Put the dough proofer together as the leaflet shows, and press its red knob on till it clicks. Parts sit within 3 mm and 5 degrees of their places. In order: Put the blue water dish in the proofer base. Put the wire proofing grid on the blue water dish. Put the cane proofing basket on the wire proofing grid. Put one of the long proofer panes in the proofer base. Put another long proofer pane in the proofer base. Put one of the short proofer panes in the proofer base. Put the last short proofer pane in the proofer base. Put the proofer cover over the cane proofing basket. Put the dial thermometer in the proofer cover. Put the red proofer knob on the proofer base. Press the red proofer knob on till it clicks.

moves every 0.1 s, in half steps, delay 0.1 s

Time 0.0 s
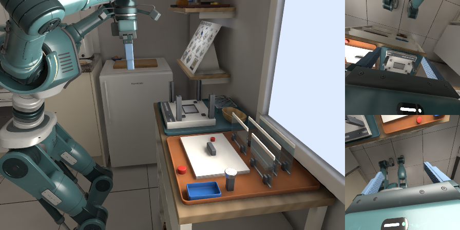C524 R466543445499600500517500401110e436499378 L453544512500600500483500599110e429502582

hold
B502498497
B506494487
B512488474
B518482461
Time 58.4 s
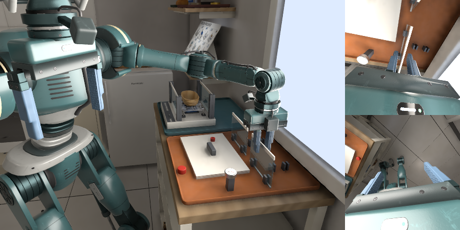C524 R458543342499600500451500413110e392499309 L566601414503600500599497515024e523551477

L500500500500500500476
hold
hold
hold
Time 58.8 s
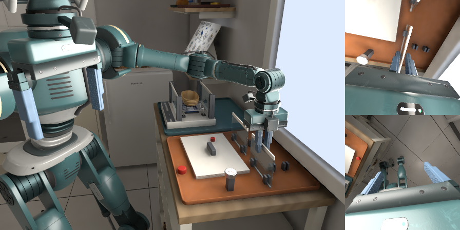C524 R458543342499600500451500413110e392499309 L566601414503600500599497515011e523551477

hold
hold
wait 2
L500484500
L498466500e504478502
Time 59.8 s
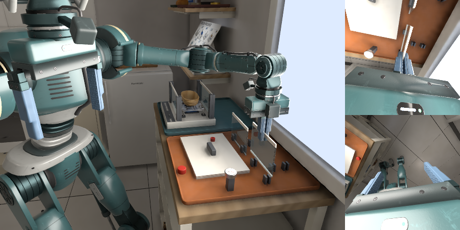C524 R458543342499600500451500413110e392499309 L566589415504600499599497515003e524546478

L482396526500514500500
Re500500500 L478402540500520502500e499454536
L471412555500528502500e495454553
L464428566500534502500
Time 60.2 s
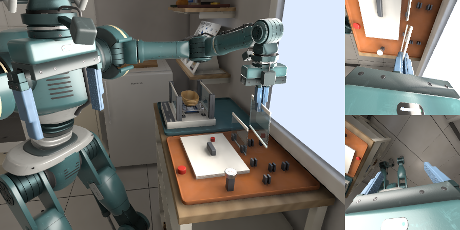C524 R458543342499600500451500413110e392499309 L562568421503600499600497503003e524537483

L462446572502538502500
L463460574502538502500
L463472576500540502500
L463482576500540502500
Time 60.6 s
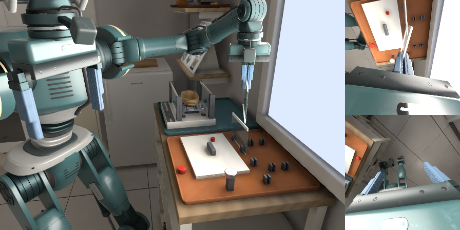C524 R458543342499600500451500413110e392499309 L554557436503600499597497476003e522533497

L465490574500538502500
L465494574502538502500
L463498574502538502500
L463502576500538502500
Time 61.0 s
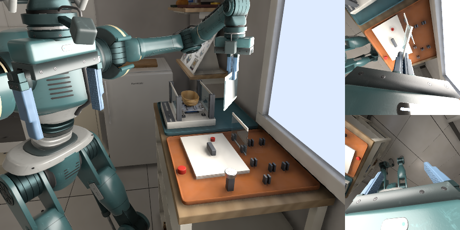C524 R458543342499600500451500413110e392499309 L546555452502600499586498449003e516534511

L465504576500538502500
L465506576500538500500
L465506574502538500500
L465506574502540502500
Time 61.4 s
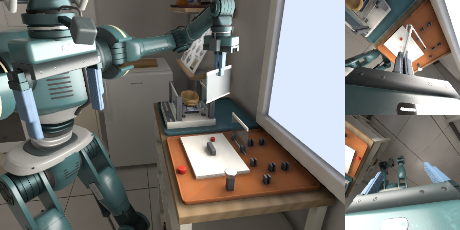C524 R458543342499600500451500413110e392499309 L539557468502600498569498428003e507535526

L465506576500540502500
L465508576500538500500
L463508576500538500500
L465508574500538500500
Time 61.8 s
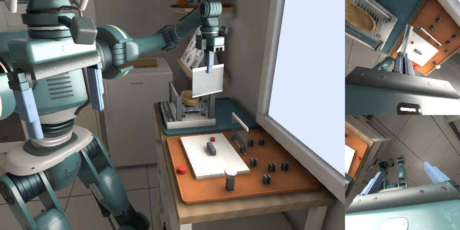C524 R458543342499600500451500413110e392499309 L531558484502600499546498411003e493535539

L468508569502536500500
L470510565502534500500e435502534
L475512551500528502500
L481512538500520500500
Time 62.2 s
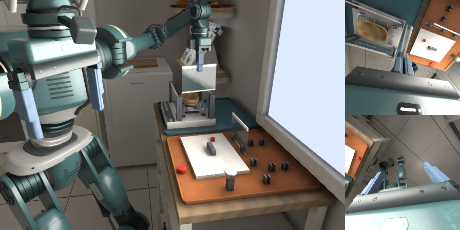C524 R458543342499600500451500413110e392499309 L525560498501600499522499403003e478535548

L490514523500512500500
L495512511
L500508502
hold
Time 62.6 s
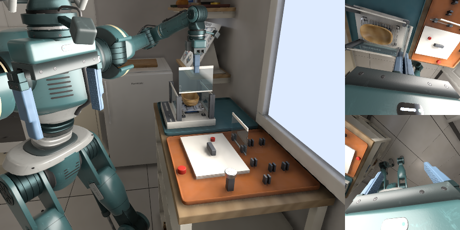C524 R458543342499600500451500413110e392499309 L523563502501600499515499401003e471535550

L500500500
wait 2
L500502500
L500506500
L500510500
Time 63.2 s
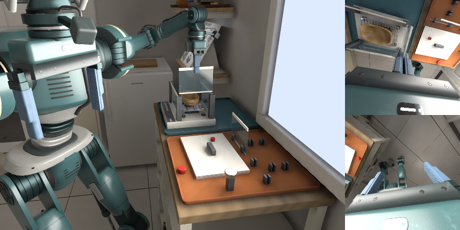C524 R458543342499600500451500413110e392499309 L523564502501600499515499401003e471535550

L500512500500502500500
L500512502
L498512502
L498512500
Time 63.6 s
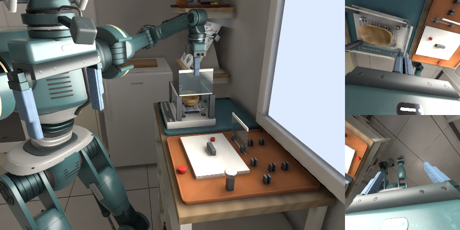C524 R458543342499600500451500413110e392499309 L523566503501600499514499401003e470535551

L500510498
L500506500
L500502500
hold
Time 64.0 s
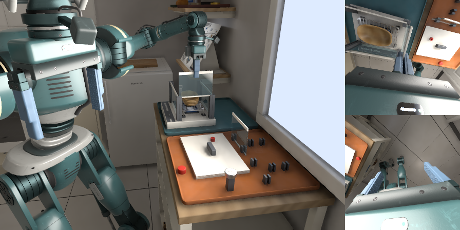C524 R458543342499600500451500413110e392499309 L523568502501600499514499401003e469535551

hold
L500512500
L500528500
L500546500
L500556500
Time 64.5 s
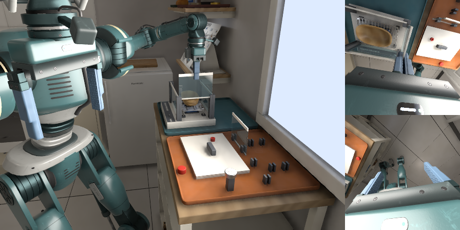C524 R458543342499600500451500413110e392499309 L523571502501600499514499401003e468534551

L500562500
L500560498
L500558500502498502500
L500554500
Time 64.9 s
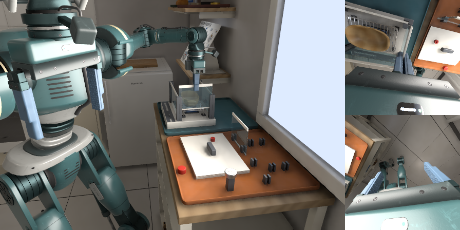C524 R458543342499600500451500413110e392499309 L523583502501600499514499401003e466533552

L500540500500500500500
L500528500
L500518500
L500514500
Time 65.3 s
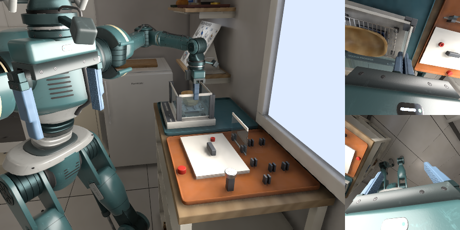C524 R458543342499600500451500413110e392499309 L523592502500600499515499401003e466533552

hold
hold
hold
L500502500500500500515
hold
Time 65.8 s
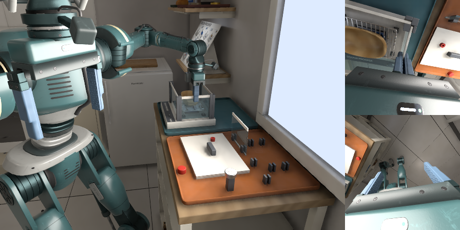C524 R458543342499600500451500413110e392499309 L523594502500600500515499401003e466533552

hold
hold
hold
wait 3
L500484500
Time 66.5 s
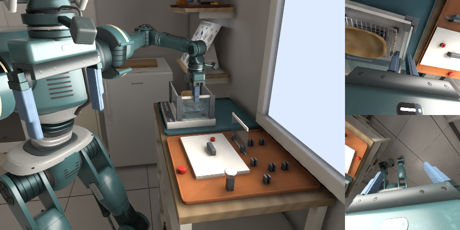C524 R458543342499600500451500413110e392499309 L523594502500600500515499401018e467533552

L500470500e496508502
L502464498
L502468496500498500500
L509474489500488500500
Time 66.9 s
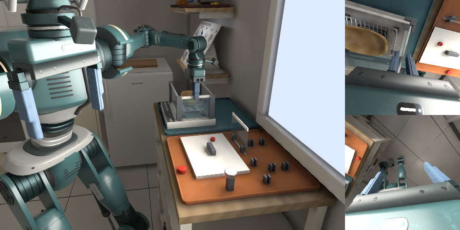C524 R458543342499600500451500413110e392499309 L523589502501600499515499401018e466534552

L516478480500480500500
L524484472500472502500
L529486465500466500506
L531490463500462500500
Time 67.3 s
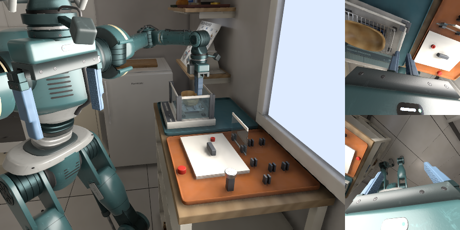C524 R458543342499600500451500413110e392499309 L526584498500600499528499404018e471534550

L531490463500462500500
L531492463500462500500
L531492463500462500500
L531492463500462500500
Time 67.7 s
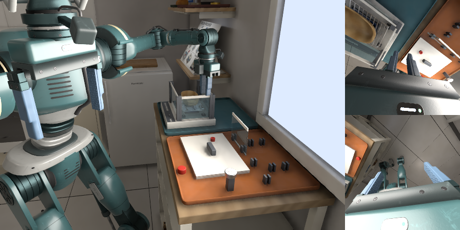C524 R458543342499600500451500413110e392499309 L532582491500600499553499415024e482535546

L531494461500462500500
L531494463500462498500
L531494463500462498500
L531494463500462498500
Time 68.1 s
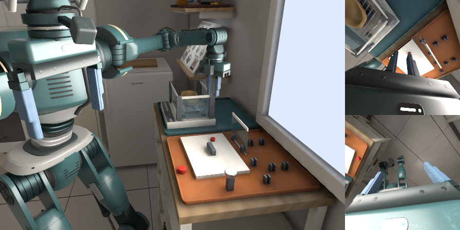C524 R458543342499600500451500413110e392499309 L539581483500600499574499433024e491536540

L531496461500462500500
L531496463500462500500
L531496463500462500500
L531498463500462498500
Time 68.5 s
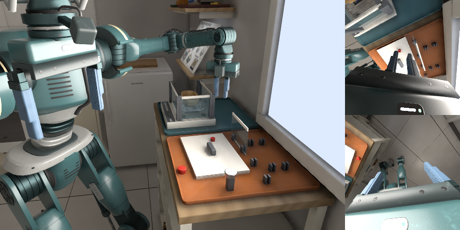C524 R458543342499600500451500413110e392499309 L545580475501600499590499456024e500538534

L533500463500462498500
L533502463500462498500
L531504463500462500500e531498465
L531508463500462500500
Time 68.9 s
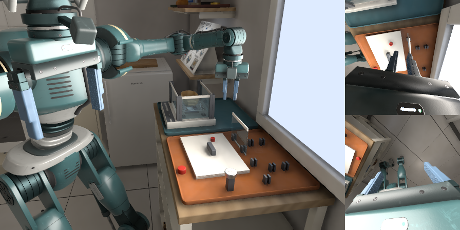C524 R458543342499600500451500413110e392499309 L552579467501600499598499482024e507539526

L529510463500464498500
L525518470500470498500
L520526476500476498500
L513528485500484500500
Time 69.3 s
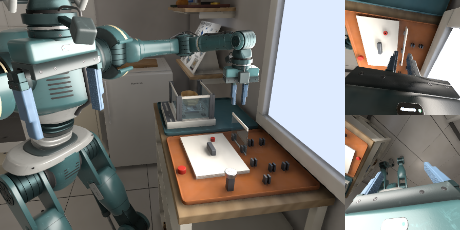C524 R458543342499600500451500413110e392499309 L558582459502600500600498508024e512539519

L505524493
L502514500
hold
hold
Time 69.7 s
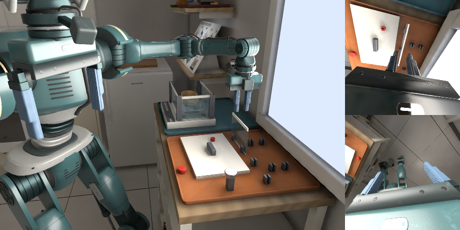C524 R458543342499600500451500413110e392499309 L560586457502600500599499515024e513541517

hold
hold
L498514500500498498500
L498530502500498496500
L500542504
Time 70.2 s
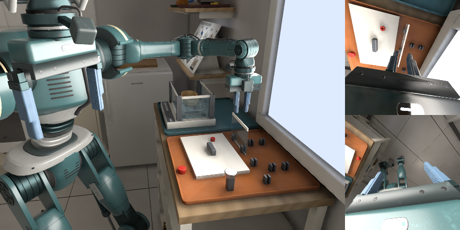C524 R458543342499600500451500413110e392499309 L559588458502600500599498516024e513541517

L500546502500500498500
L500546500
L502542500
L502532500
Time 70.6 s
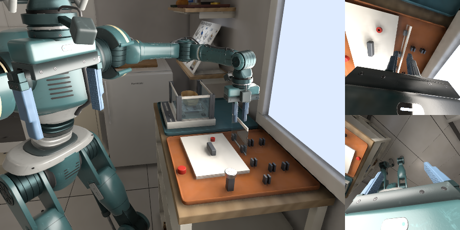C524 R458543342499600500451500413110e392499309 L559598458504600500599496516024e512544518

L500522500
hold
hold
L500500500
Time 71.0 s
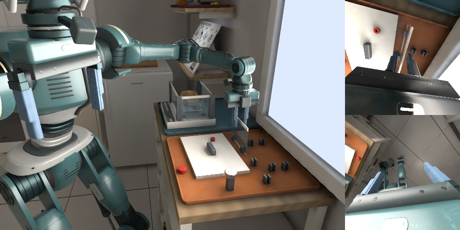C524 R458543342499600500451500413110e392499309 L560602458504600500599496516024e512545518

L500500500500500500476
hold
hold
hold
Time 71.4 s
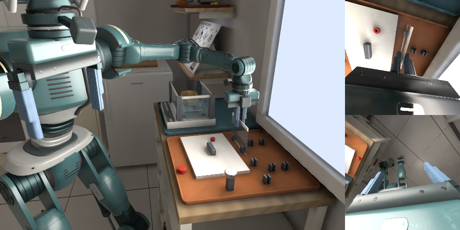C524 R458543342499600500451500413110e392499309 L560602458504600500599496516005e512545518

hold
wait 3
L500486500500500500500
L498468500
L498446500
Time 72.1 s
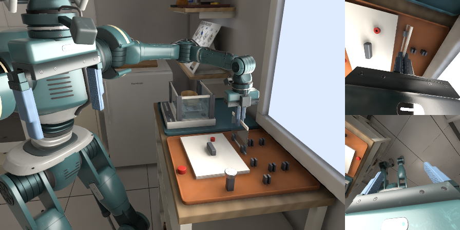C524 R458543342499600500451500413110e392499309 L560600458504600500599496515003e512545518

L496432502e500472504
L493416509500496500500e497468508
L488404519500490500500
L481404538500482500500
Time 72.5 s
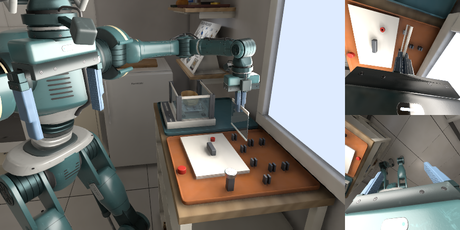C524 R458543342499600500451500413110e392499309 L558584459504600500598496517003e512540519

L473412555500476502500
L466426569500470502500
L463438580500466502500
L461454584500462502500
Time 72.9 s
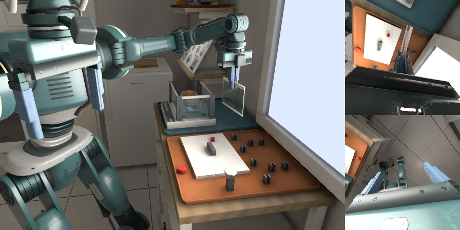C524 R458543342499600500451500413110e392499309 L552567471504600500594497535003e507536526

L462464586500462500500
L462476586500462500500
L462482586500462502500
L462488586500462502500
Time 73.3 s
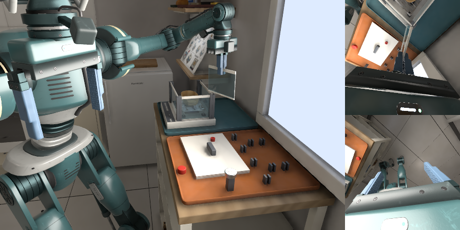C524 R458543342499600500451500413110e392499309 L544561490503600501580497559003e496535537

L464490586500462502500
L464494586500462502500
L463498584498462500500
L461500584498462500500
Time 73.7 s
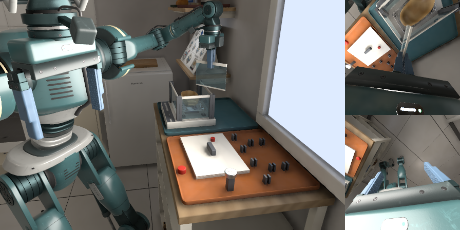C524 R458543342499600500451500413110e392499309 L537559508502600501561498579003e482536546

L462500586500462500500e426490525
L464502586500462502500e424474521
L462502586500462502500e417460518
L462502586500462500500e415452512
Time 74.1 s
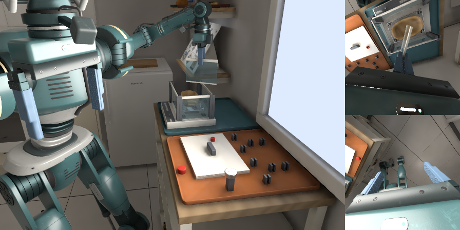C524 R458543342499600500451500413110e392499309 L529559526501600500537499593003e466534552

L462500586500462500500e418442504
L462502586500462500500e425434495
L464502586500462500500e437444490
L467504579500464500500e451468492
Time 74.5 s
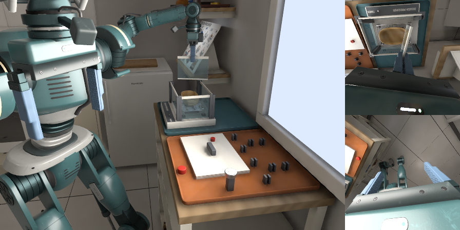C524 R458543342499600500451500413110e392499309 L521560543501600500510500600003e450522553

L468506571500468500500
L475508555500476500500
L482510540500482500500
L490510523500490500500
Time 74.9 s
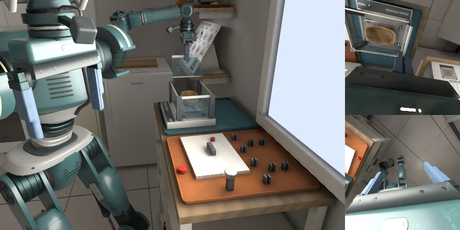C524 R458543342499600500451500413110e392499309 L515561557501600500489500599003e441518552

L497512510
hold
hold
hold
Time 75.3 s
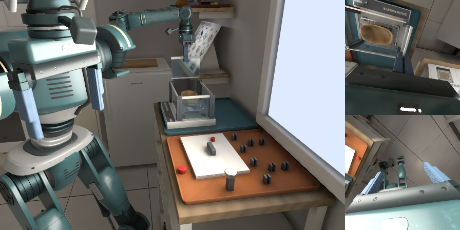C524 R458543342499600500451500413110e392499309 L515563559501600500486500599003e440518552

L500500500
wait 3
L500502500
L498506500500498500500
L498510498
L500512498
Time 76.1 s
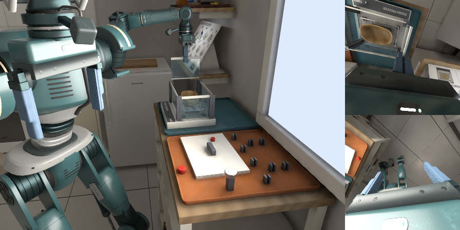C524 R458543342499600500451500413110e392499309 L514564559501600500485500599003e440518552

L500512500
L500510500
L500510500
L500510500
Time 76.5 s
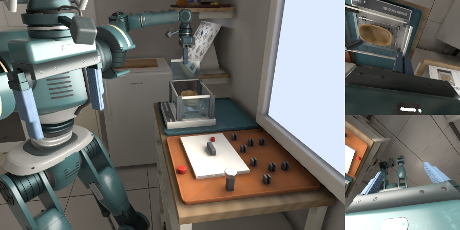C524 R458543342499600500451500413110e392499309 L514567559501600500485500599003e440519552

L500506500
hold
hold
L500512500
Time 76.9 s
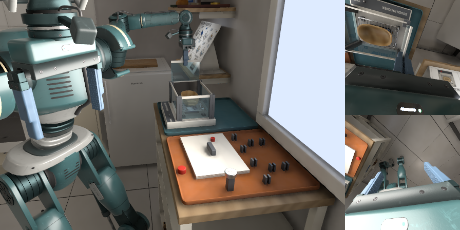C524 R458543342499600500451500413110e392499309 L514568559501600500485500599003e440519552

L500528500
L500546500
L500556500
L498562498
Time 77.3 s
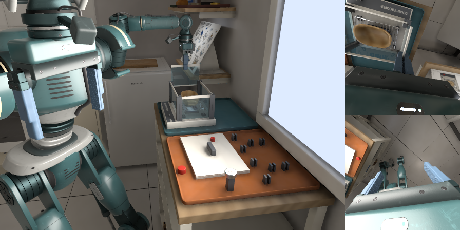C524 R458543342499600500451500413110e392499309 L515575559501600500485501599003e439520552

L500562498
L500558500
L500554500
L500542500
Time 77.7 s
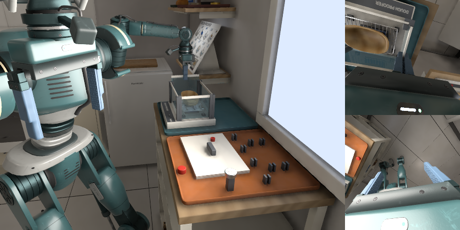C524 R458543342499600500451500413110e392499309 L514588559501600500485501599003e440522552

L500528500
L500518500
L498512500
L500506500
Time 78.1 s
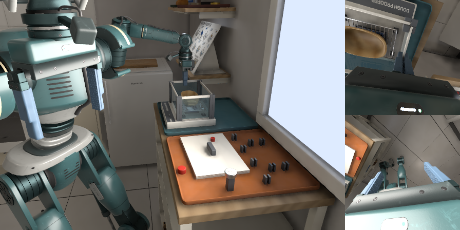C524 R458543342499600500451500413110e392499309 L514594559501600500485501599003e441524553

hold
hold
L500502500500500500515
hold
hold
